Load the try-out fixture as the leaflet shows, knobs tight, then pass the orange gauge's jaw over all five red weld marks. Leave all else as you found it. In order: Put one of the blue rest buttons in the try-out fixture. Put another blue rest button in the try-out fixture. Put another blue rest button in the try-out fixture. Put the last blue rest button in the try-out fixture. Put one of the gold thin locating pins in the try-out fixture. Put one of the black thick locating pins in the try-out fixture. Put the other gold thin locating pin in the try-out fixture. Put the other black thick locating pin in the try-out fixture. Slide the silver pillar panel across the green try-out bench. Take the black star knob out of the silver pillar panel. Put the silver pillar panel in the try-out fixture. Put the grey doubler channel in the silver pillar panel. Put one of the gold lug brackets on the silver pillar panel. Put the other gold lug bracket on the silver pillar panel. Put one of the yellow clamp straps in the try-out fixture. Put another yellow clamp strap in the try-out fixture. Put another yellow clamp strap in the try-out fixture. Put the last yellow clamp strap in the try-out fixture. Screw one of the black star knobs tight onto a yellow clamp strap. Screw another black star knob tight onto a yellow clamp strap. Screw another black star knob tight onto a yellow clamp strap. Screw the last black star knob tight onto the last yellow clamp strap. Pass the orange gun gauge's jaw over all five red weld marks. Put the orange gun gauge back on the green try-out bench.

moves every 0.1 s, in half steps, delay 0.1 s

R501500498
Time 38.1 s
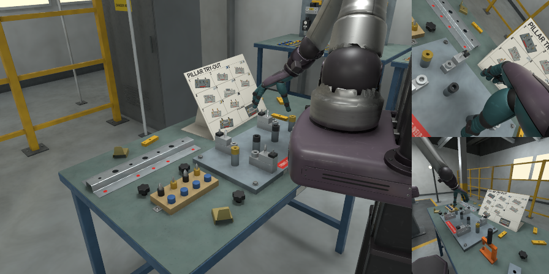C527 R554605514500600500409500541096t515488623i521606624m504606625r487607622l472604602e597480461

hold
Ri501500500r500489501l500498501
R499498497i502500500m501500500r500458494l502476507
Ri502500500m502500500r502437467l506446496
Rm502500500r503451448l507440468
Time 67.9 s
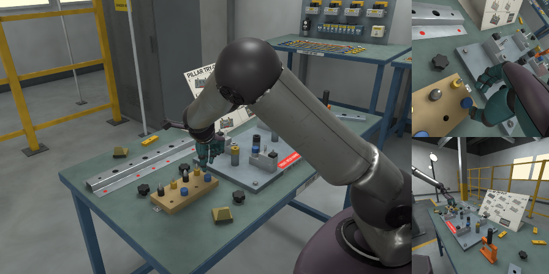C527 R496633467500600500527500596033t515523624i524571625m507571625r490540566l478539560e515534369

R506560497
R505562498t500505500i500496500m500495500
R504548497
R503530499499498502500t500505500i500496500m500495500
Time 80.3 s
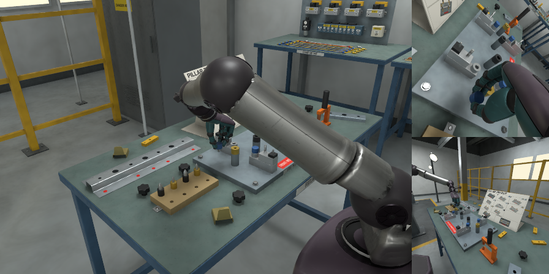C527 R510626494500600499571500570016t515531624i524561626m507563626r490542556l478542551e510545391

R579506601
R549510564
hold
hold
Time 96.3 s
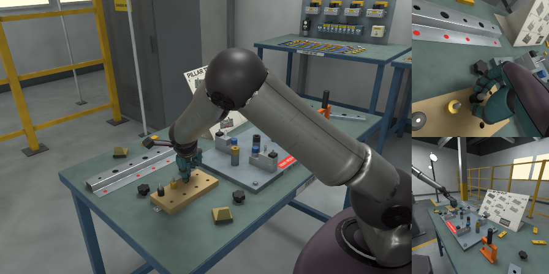C527 R479644467500600500500500600016t515530624i524561625m506560626r490540566l478539560e511538375

Rt500499500i500495500m500501500
Rt501505499i500498499m500498499r500500499l501500499
Rt501511497i499497498m499495497r500500497l501500497
hold
Ri499496499r500500497l501500497
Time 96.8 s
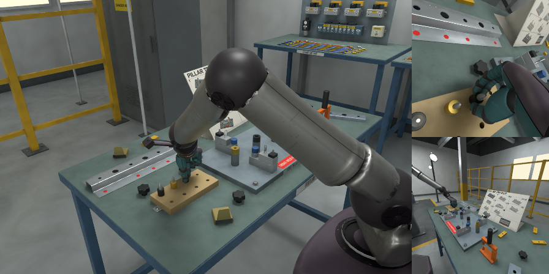C527 R479644467500600500500500600014t515531624i524560625m506560625r490540564l479539558e511538375

Ri499495499r500500497l501500497
Rr500500497
Rr500500497l500500498
Rr500500497l500500498
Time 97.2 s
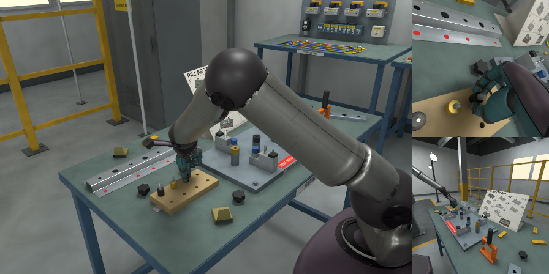C527 R479644467500600500500500600014t515531624i524560625m506559625r491540561l479539555e511538375

hold
Rr500501498l500501498
hold
hold
R504472500r499501499l500501499
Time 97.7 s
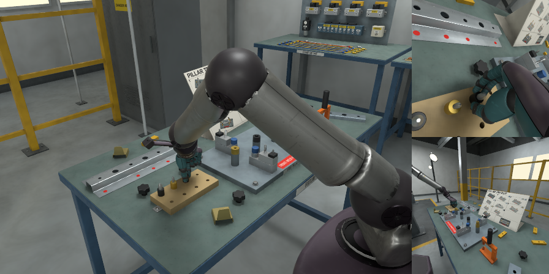C527 R479644467500600500500500600014t515531624i524560625m506559625r491540557l479540552e511538375

R505446503
R515426510
R528424520t500509498r500502499l500501500
R550432534t500511497i499494498m500495498
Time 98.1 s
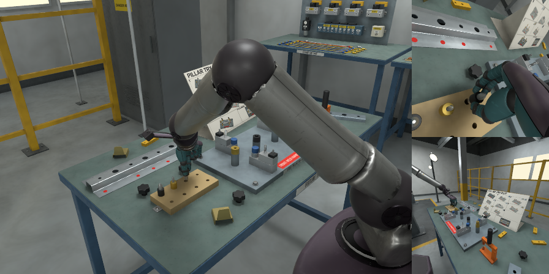C527 R480635468500600500500500600014t515531624i524560625m506559625r490542556l478541551e516533375

R569440549t500513496i499493498m500494498
R593448567t501514496m500493498
R610454581
R623462593499502502500
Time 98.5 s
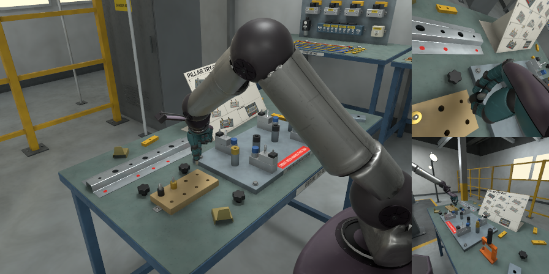C527 R492626477500600500500500600013t514532624i524560625m506559625r490543556l478542551e524527381

R630466599i498493497
R635472599
R638474601
R638476601
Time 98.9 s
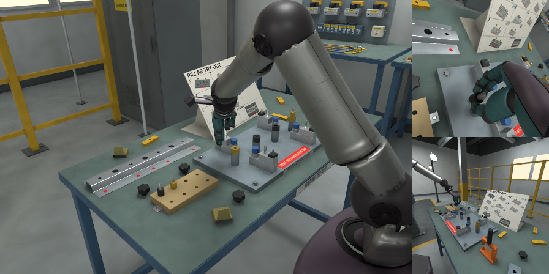C527 R512622493500600500501500600013t514532624i523560625m506559625r490543556l478542551e535522394

R637476603
R637476603
R637476603
R638480601
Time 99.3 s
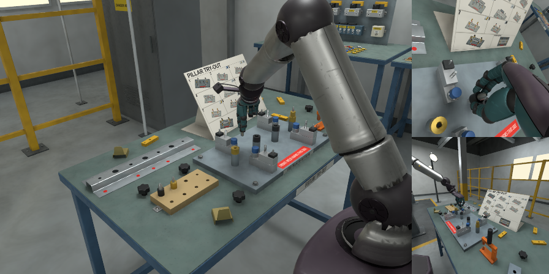C527 R533619509500600499501501600013t514532624i523560625m506559625r490543556l478542551e548522407

R637484600
R631490597
R622500590
R600514571502500501500
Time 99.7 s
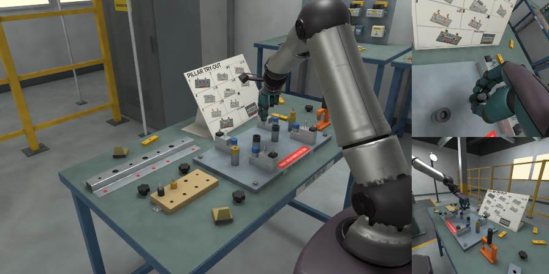C527 R556617527500600499501501600013t514532624i523560625m506559625r490543556l478542551e560525419

R574526552
R545524530
hold
hold
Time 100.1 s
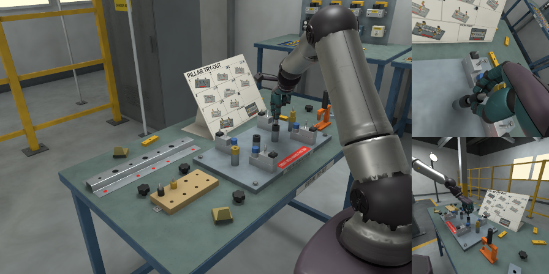C527 R563621532499600500501500600013t514532624i523560625m506559625r490543556l478542551e566529426

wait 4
R499498497
R497498496
hold
hold
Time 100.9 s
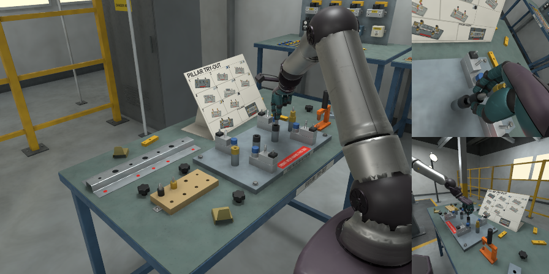C527 R563621532499600500501500600013t514532624i523560625m506559625r490543556l478542551e566529426

hold
R499506497501500498500
R497514496503500495500
R497520496
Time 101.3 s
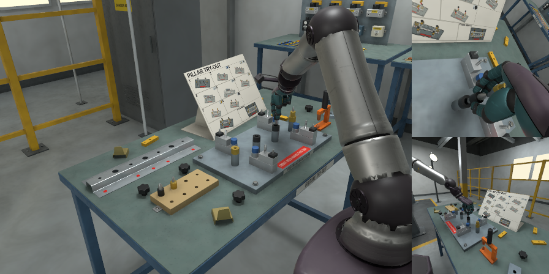C527 R563622532500600500501500600013t514532624i523560625m506559625r490543556l478542551e565529426

R497522496
R499520497
R501520498t500514496i499493498m500493497
R501520498
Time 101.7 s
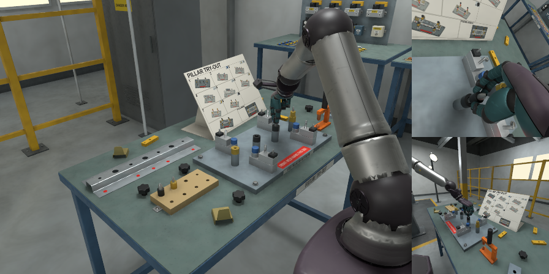C527 R563625532502600501501499600013t514532624i523560625m506559625r490543556l478542551e564531427

R501518498
R501512498
hold
hold
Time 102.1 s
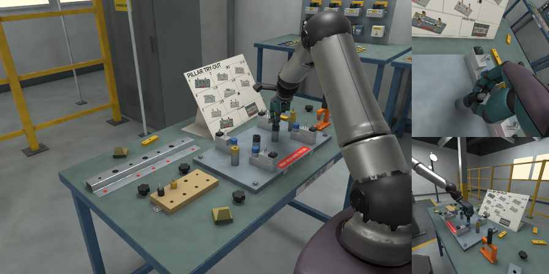C527 R563628532502600501501499600013t514532624i523560625m506559625r490543556l478542551e564531428

R500498496t500510497i499495498m500494497
R500492496t500503499i500498499m500498499
R500470496t500499500i500501500m500501500
R497444494t500497500i500503500m500503500
R490416490t500495500i500505500m500505500
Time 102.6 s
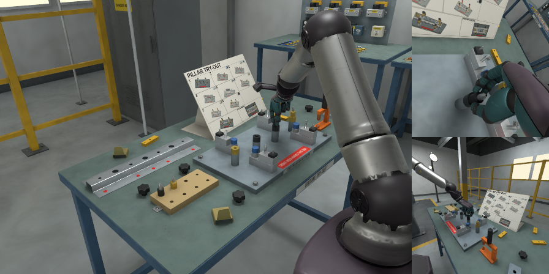C527 R563626532502600501501499600016t514530624i524561625m506561626r490543556l478542551e564530426

R478404481t501493500i500508500m500509500r500500503l501498502
R465410469t501496500i500506500m500507500r500499504l500499503
R451424460r500498507l500498505
R438444447r500499504
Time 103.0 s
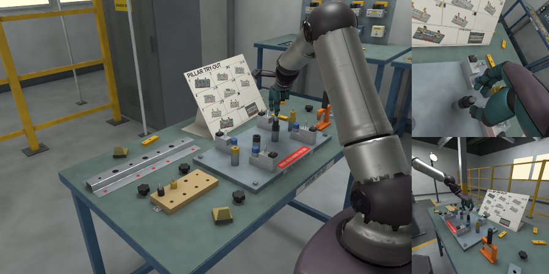C527 R559612529502600501501499600030t515524624i524569625m506569625r490542559l478540554e562525419

R426462439r500501503
R413480429r500500502l501500502
R402498421
R390516410499500502500l500500502
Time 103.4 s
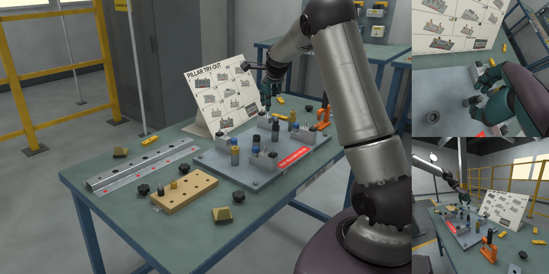C527 R547607520502600501501499600030t515524624i524569625m506570625r490541564l479539557e556520409

R379530401r500499501l500500502
R371538395r500499501
R366542390r500499501
R365544389r500500501
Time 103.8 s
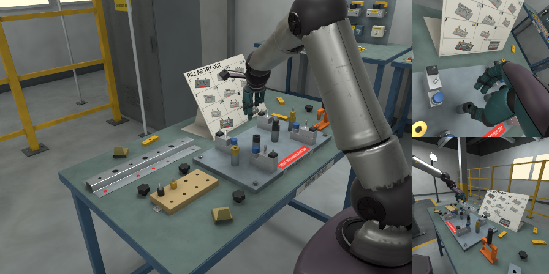C527 R526612503501600501501499600030t515524624i524569625m506570625r490540565l479539560e546519398

R365546389
R365546389
R365546389497498501500
R365546389
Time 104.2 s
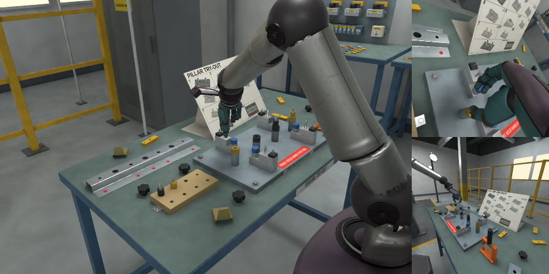C527 R507619487501600501501499600030t515524624i524569625m506570625r490540566l479539560e533521387

R365546389
R366546392499500502500
R367544393
R383538406
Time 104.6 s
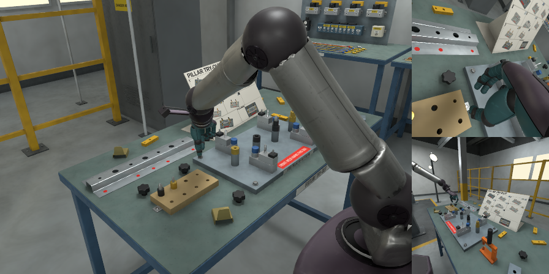C527 R485626470500600500500500600030t515524624i524569625m506570625r490540566l479539560e523527376

R405532420
R438520447
hold
hold
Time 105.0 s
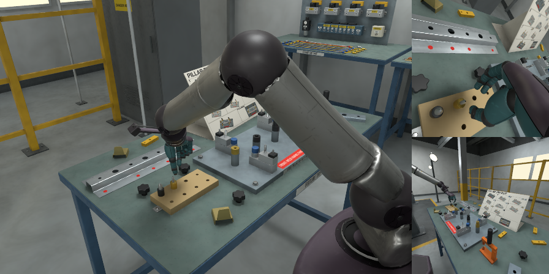C527 R470631458500600500501500600030t515524624i524569625m506570625r490540566l479539560e517532369

hold
hold
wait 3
R505498503
hold
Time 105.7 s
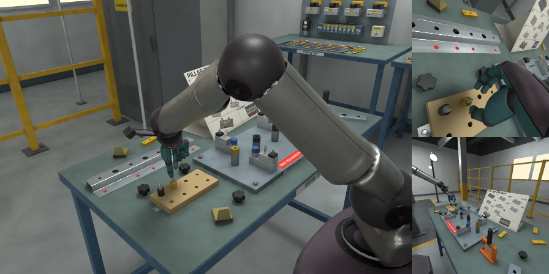C527 R469631457500600500501500600030t515524624i524569625m506570625r490540566l479539560e517532369

hold
hold
hold
R503524499
R503548499
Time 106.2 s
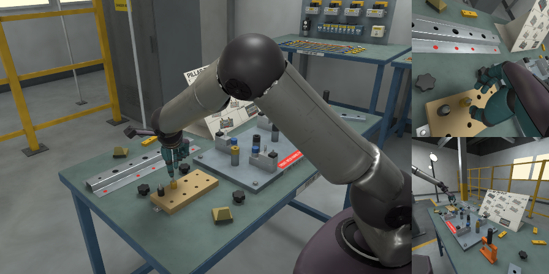C527 R470631458500600500501500600030t515524624i524569625m506570625r490540566l479539560e516533369

R503568499
R503570499t500504500i500496500m500495500
R503552499
R504532500t500504500i500496500m500495500
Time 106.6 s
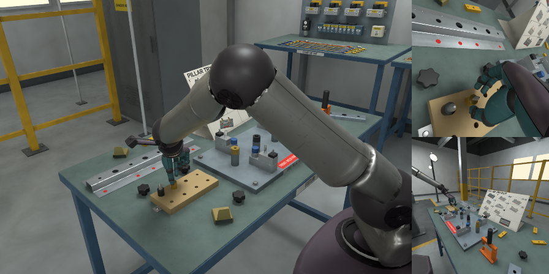C527 R470641458500600500501500600026t515526624i524567625m506567625r490540566l479539560e512538370

Rt500503500i500496500m500495500
Rt500503500i500496500m500495500
Rt500503500i500496500m500495500
Rt500503500i500496500m500495499
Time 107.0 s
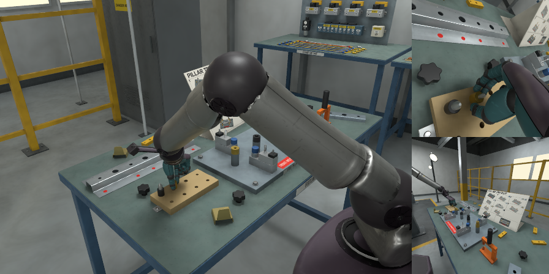C527 R470644458500600500501500600016t515530624i524562625m506561626r490540566l479539560e511539370

Rt500499500i500501500m500499499
Rt501506498i499499499m500497498r500500499l500500499
Rt501512496i499496498m500495497r500500497l500500497
Rt501516495i499493498m500493497l501500497
Rt501514496r500500497
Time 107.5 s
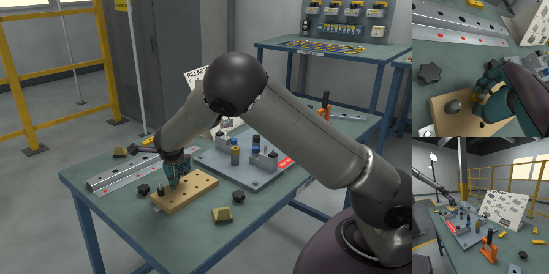C527 R470644458500600500501500600014t515532623i523561625m506559625r490540564l478539558e511539370

Rr500500497l501501498
Rl500500498
Rr500500497l500500498
Rr500500497l500500498
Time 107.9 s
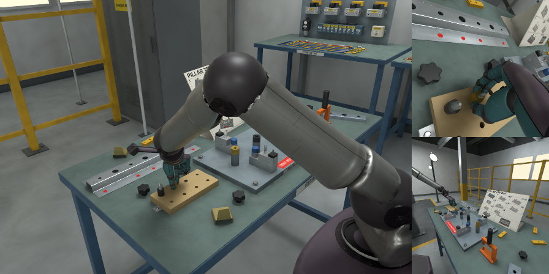C527 R470644458500600500501500600013t515532624i524561625m506559625r490540561l479540555e511539370

hold
Rr500501498l500501498
hold
hold
R502470501r499501499l500501499
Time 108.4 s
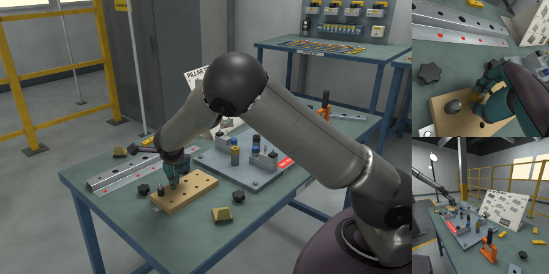C527 R470644458500600500501500600013t515532624i524561625m506559625r491541558l479541552e511539370

R505444503
R516422509
R532420517i499493498r500501499
R555426533
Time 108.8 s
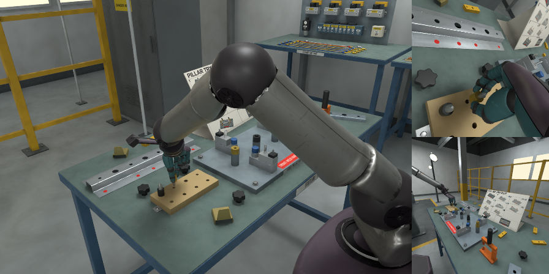C527 R471635459500600500500500600013t515532624i524561625m506559625r490542557l478542552e516534370

R577434547
R604442564
R625448576
R641456584
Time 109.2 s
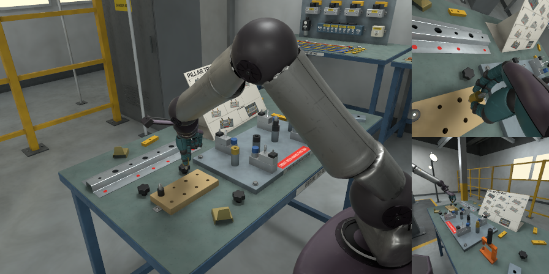C527 R485625468500600500501500600013t515532624i524561625m506559625r490542556l478542551e525526375

R648462588
R650470589
R646478587503500499500
R627492577
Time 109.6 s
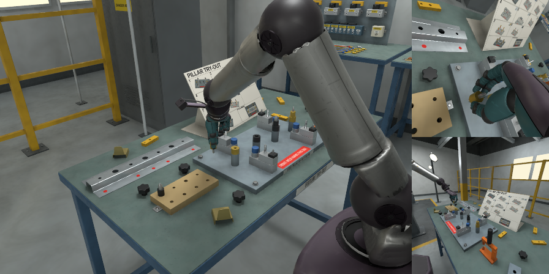C527 R508620482500600500500500600013t515532624i524561625m506559625r490542556l478542551e536519385

R601504560
R564508537
R535504519
hold
